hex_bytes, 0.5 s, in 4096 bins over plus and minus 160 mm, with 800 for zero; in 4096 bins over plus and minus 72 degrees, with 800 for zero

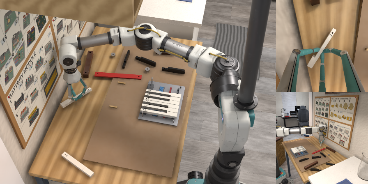R -322 1484 1206, 0 100 0, 67 0 -74, 8, tips 0 -15 199, 5 5 198, -6 5 197. Base. Camera 1513, -1 77 64, 100 1 0

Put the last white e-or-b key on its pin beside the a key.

99B93F4ED8027FC7B9FFF800800800800800800800800800800800800
